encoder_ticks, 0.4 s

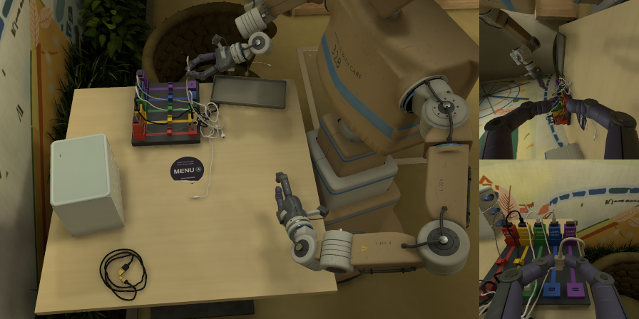R joints 34 38 -39 133 -68 -98 -140, 471 -286 129, 89 -23 -38, -27 -96 -6, 8, tips 0 -12 145, 0 13 146. L joints 75 63 -93 95 -25 54 47, 373 186 137, -9 -96 -26, 4 25 -97, 18, tips 0 18 130, 0 -17 130. Torso joints 400. Base. Camera 685 729 1124, -20 -53 -82, -94 34 1
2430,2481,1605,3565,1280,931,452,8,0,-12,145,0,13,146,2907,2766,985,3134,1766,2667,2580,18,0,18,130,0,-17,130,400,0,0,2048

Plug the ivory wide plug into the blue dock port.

2538,2507,1369,3486,1198,891,682,0,0,24,120,0,-38,104,2906,2765,984,3133,1766,2667,2579,18,0,18,130,0,-17,131,401,0,0,2048
